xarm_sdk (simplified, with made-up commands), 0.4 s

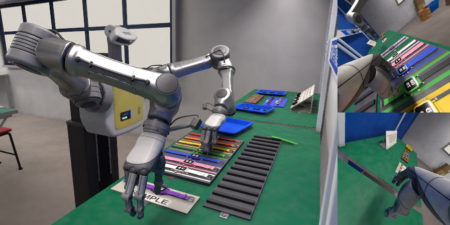R 555 -512 109, 0 0 -100, 0 -100 0, 77, tips 11 4 134, 26 98 136, 7 98 136, -11 43 71. L 501 18 34, 0 -16 -99, 2 99 -16, 28, tips 15 -29 134, 26 -73 135, 7 -73 135, -11 -44 67. Base. Camera 851 -956 444, -47 85 -24, 88 48 -1
right.set_servo_cartesian([554.6, -512.4, 108.7, -179.9, 0.1, -0.2])
right.set_gripper_position(634)
right.move_thumb(11.0, 4.3, 134.2)
right.move_index(26.0, 98.0, 135.7)
right.move_middle(6.6, 97.8, 135.6)
right.move_ring(-10.9, 43.4, 71.0)
left.set_servo_cartesian([500.9, 18.4, 33.7, -171.0, 0.5, 178.9])
left.set_gripper_position(229)
left.move_thumb(15.0, -28.6, 133.7)
left.move_index(25.9, -72.6, 135.2)
left.move_middle(6.6, -72.9, 135.3)
left.move_ring(-10.7, -43.5, 67.0)
base.move(0.0, 0.0, 0.0)

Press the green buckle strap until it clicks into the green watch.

right.set_servo_cartesian([554.1, -512.6, 108.9, -179.9, 0.1, -0.2])
right.set_gripper_position(636)
right.move_thumb(11.5, 5.0, 134.4)
right.move_index(26.0, 98.2, 135.7)
right.move_middle(6.6, 98.0, 135.6)
right.move_ring(-10.9, 44.1, 70.6)
left.set_servo_cartesian([494.0, 16.7, 14.8, -170.0, 0.1, 178.9])
left.set_gripper_position(235)
left.move_thumb(15.0, -27.8, 134.6)
left.move_index(25.8, -72.8, 135.2)
left.move_middle(6.6, -73.1, 135.2)
left.move_ring(-11.3, -43.6, 70.6)
